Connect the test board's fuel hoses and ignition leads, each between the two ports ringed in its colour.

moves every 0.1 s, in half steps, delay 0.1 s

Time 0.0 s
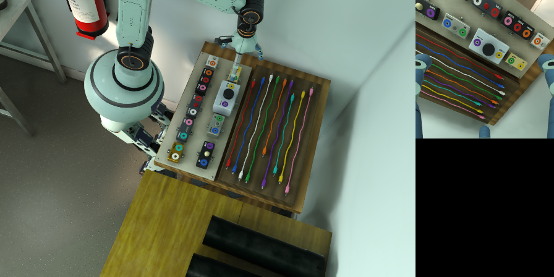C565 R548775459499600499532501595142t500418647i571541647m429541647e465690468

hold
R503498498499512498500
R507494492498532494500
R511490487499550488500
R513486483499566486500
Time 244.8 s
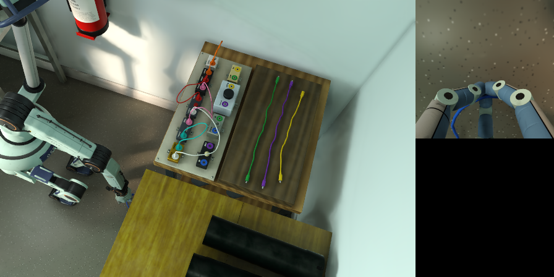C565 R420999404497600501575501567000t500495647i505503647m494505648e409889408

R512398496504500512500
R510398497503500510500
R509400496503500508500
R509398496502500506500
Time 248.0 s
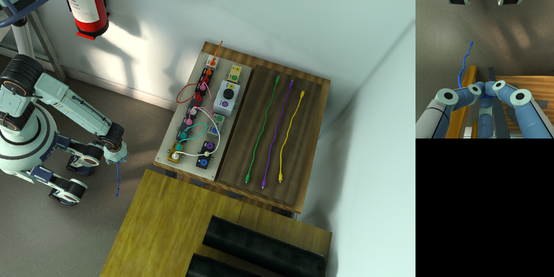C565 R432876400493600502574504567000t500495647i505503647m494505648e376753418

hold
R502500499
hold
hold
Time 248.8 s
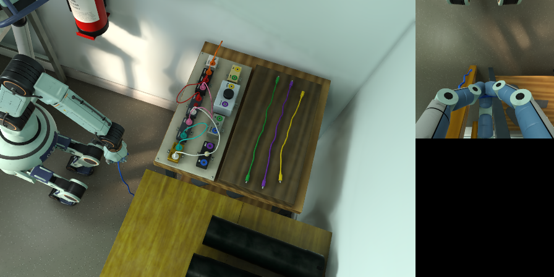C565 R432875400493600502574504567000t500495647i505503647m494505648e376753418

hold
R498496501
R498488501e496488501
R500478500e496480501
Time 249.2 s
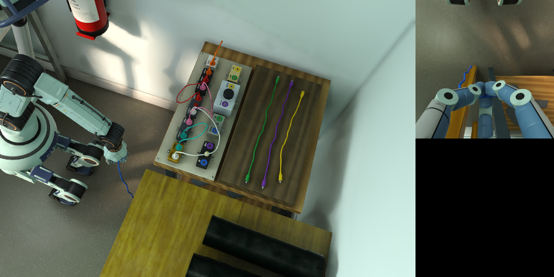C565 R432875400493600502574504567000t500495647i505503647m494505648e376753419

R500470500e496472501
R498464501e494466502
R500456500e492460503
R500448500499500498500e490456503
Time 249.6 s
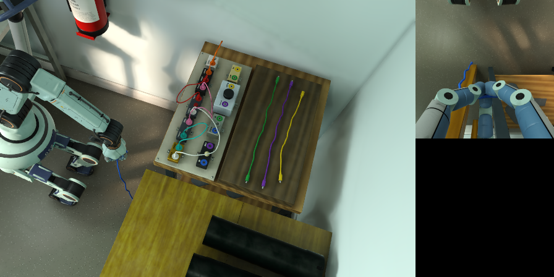C565 R431869400493600502574504567000t500495647i505503647m494505648e375747419

R500448500e490456503
R500454500e496458501
R500460500e502460499
R500460500e502458499
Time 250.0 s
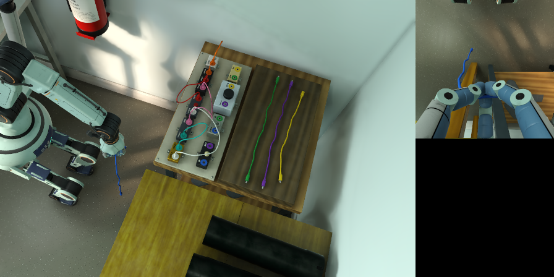C565 R431858400494600502574504567000t500495647i505503647m494505648e373738420

R500458500e502458499
R502458499e502458499
R502458499e500458500
R500460500e500460500
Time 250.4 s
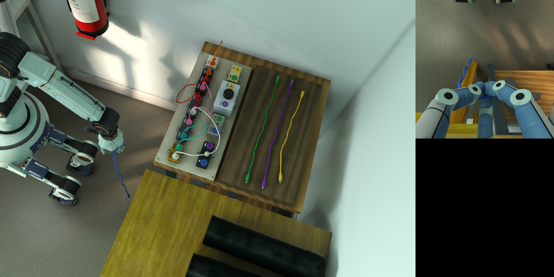C565 R432849400494600502574504567000t500495647i505503647m494505648e373728419

R500458500e500460500
R502462499e502462499
R502460499e500460500
R500460500e500460500
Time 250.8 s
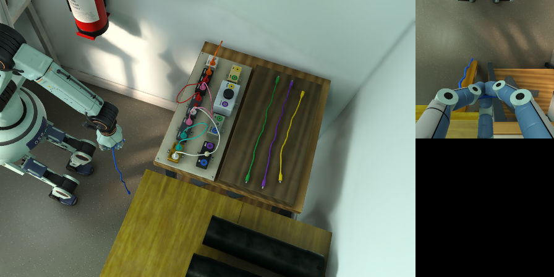C565 R432840400494600502574504567000t500495647i505503647m494505648e373720419

R500458500e500460500
R500460500e500460500
R502460499e500460500
R502458499e500460500
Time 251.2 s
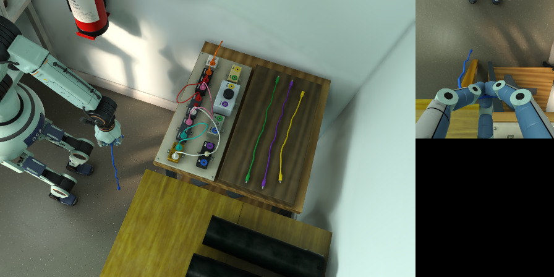C565 R432831400494600502574504567000t500495647i505503647m494505648e373711419

R500456500e500458500
R501458502e502458499
R501460502e502458499
R502458499e502458499
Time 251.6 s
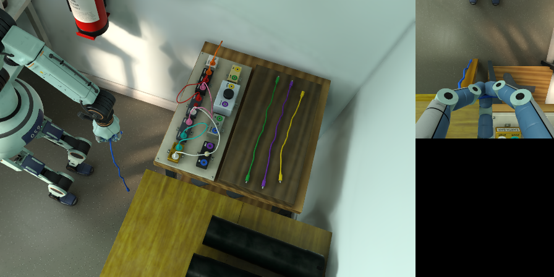C565 R432821400494600502574504567000t500495647i505503647m494505648e373702419

R502456499e502456499
R500460500e503456498
R500460500e504454499
R502462499e506454498
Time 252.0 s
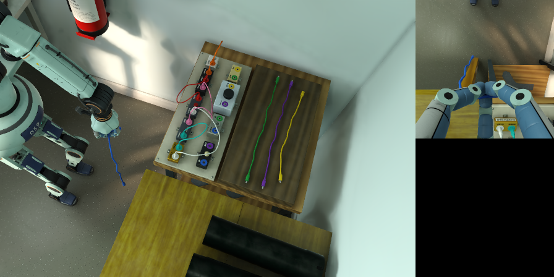C565 R432812400494600502574504567000t500495647i505503647m494505648e374692419

R502462499e508452497
R500468500e512452496
R498478501e515460494
R498488501e509474496
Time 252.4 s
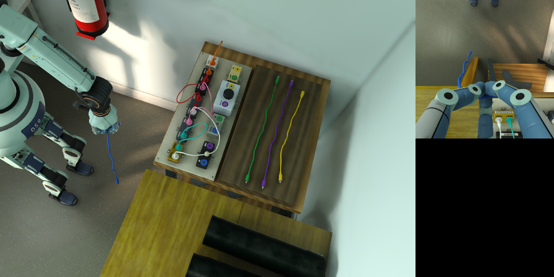C565 R432804400494600502574503567000t500495647i505503647m494505648e376682419

R496498501
R494500502
R496496501500500500500
hold
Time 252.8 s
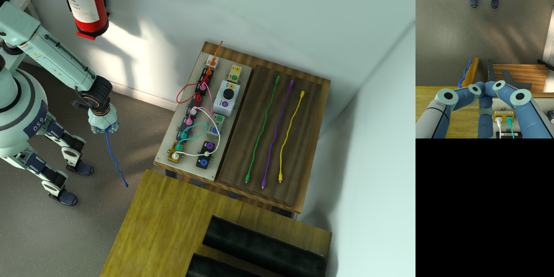C565 R432803400493600502574504567000t500495647i505503647m494505648e377679418

hold
hold
hold
R503478500
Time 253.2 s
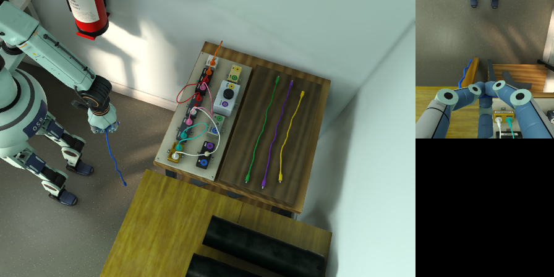C565 R432803400493600502574504567000t500495647i505503647m494505648e377679418

R504456499500500497500
R508426497498500494500
R509404496498500494500
R510390497498500494500
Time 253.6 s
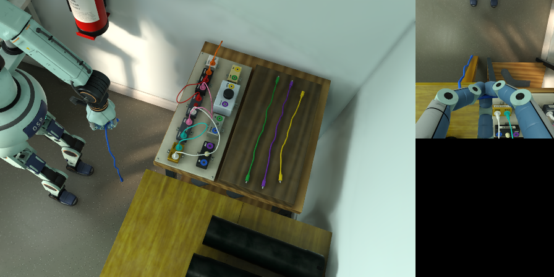C565 R433794400495600501574502567000t500495647i505503647m494505648e372676420

R510390497498500494500
R512390496498500494500
R512392496498500494500
R509392496498500494500
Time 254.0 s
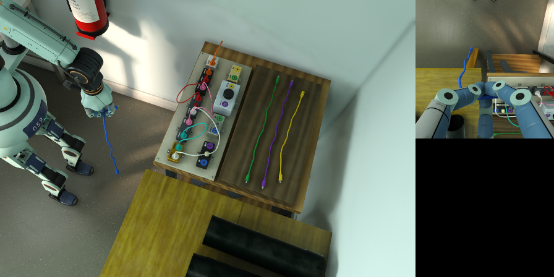C565 R435770399500600500575500567000t500495647i505503647m494505648e360672424

R509390496498500494500
R510392497499500496500
R512392496499500496500
R512390496498500494500
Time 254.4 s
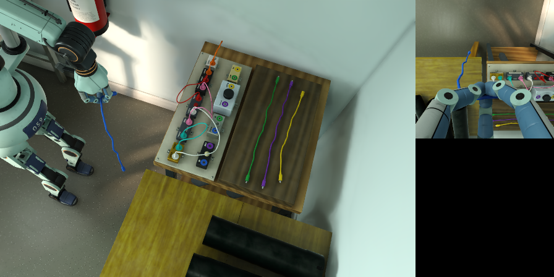C565 R437747398505600499575497567000t500495647i505503647m494505648e353670426

R512394496498500494500
R510392497498500494500
R509394496498500494500
R509408496498500494500
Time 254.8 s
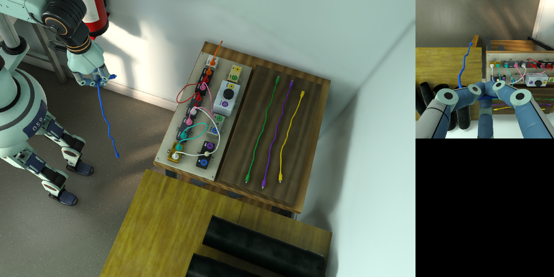C565 R440723397509600497575495566000t500495647i505503647m494505648e352670426

R509420496
R508444497499500498500
R506464498499500498500
R503480500499500498500
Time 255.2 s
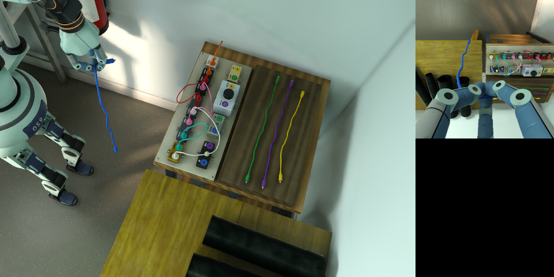C565 R442705397512599496574493566000t500495647i505503647m494505648e356671425

R500490500
hold
hold
hold
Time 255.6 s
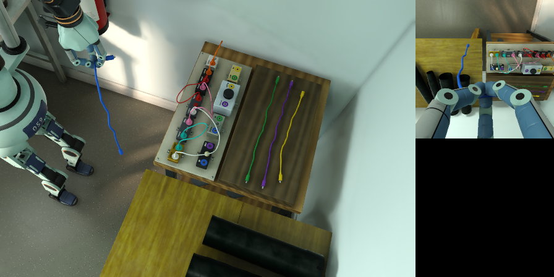C565 R442702396513599496574493566000t500495647i505503647m494505648e357671425

hold
hold
hold
hold
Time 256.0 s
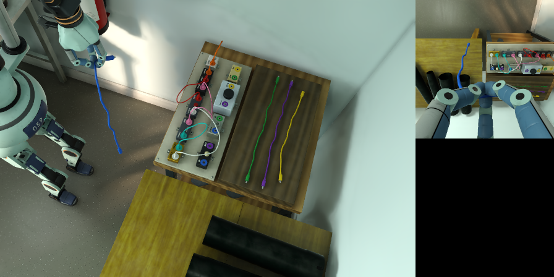C565 R442703396513599496574493566000t500495647i505503647m494505648e357671425

hold
hold
hold
hold
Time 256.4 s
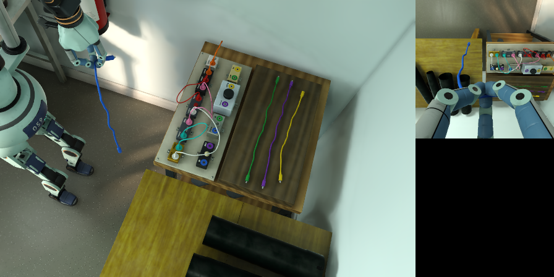C565 R442703396513599496574493566000t500495647i505503647m494505648e357671425

hold
hold
hold
hold
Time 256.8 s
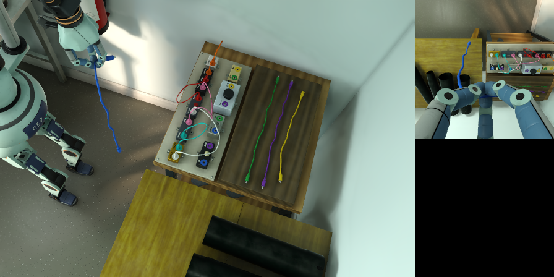C565 R442703396513599496574493566000t500495647i505503647m494505648e357671425

hold
hold
hold
hold
hold
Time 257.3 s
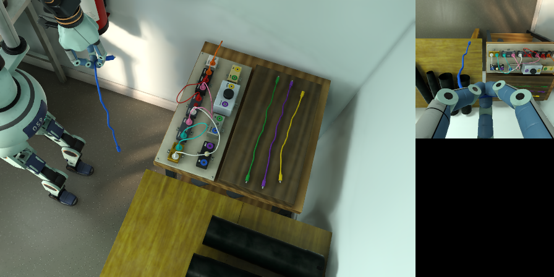C565 R442703396513599496574493566000t500495647i505503647m494505648e357671425

hold
B501500500
hold
B501501500
B502501500
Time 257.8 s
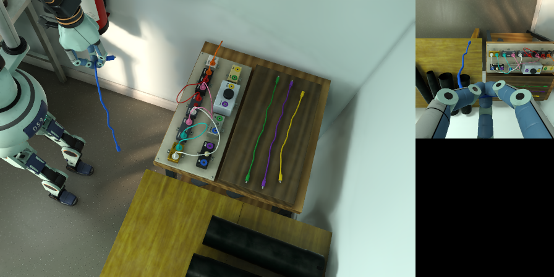C565 R443703396513599496574493566000t500495647i505503647m494505648e357671425

B502502500
B502502500
hold
B502501500
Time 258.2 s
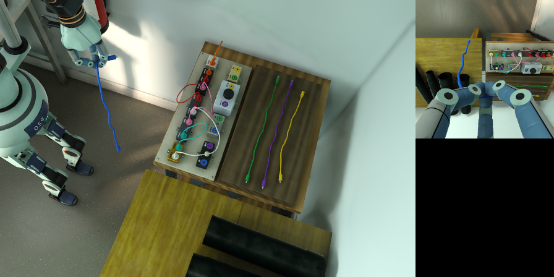C565 R444703397513599496574493566000t500495647i505503647m494505648e358671425

B503502500
B503503500
B503503500
B504503500
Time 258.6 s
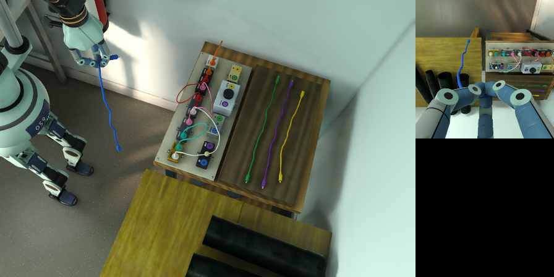C565 R445703397513599496574493566000t500495647i505503647m494505648e359671426

B504503500
R502500499 B504502500
B504502500
B504503500
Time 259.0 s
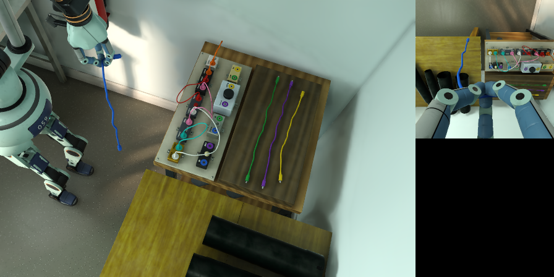C565 R447703398513599496574493566000t500495647i505503647m494505648e361671426

B504504500
B504504500
B504503500
B504503500
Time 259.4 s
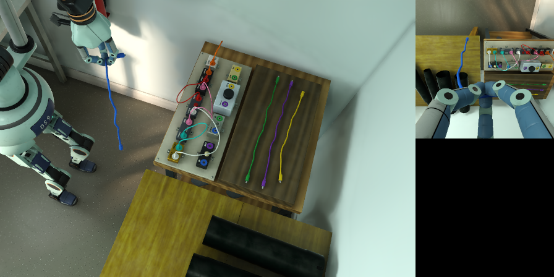C565 R449703399513599496574493566000t500495647i505503647m494505648e363671427

B504503500
B504503500
B504503500
B504503500
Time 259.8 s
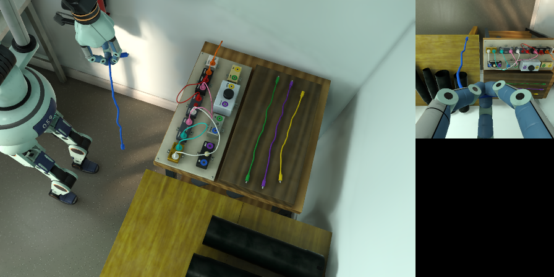C565 R451703400513599496574493566000t500495647i505503647m494505648e365671428

B504504500
B504504500
B504503500
B504502500
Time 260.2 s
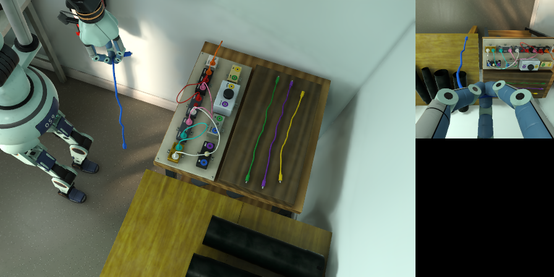C565 R453703401513599496574493566000t500495647i505503647m494505648e368671429

B504503500
B504503500
B503502500
B503502500
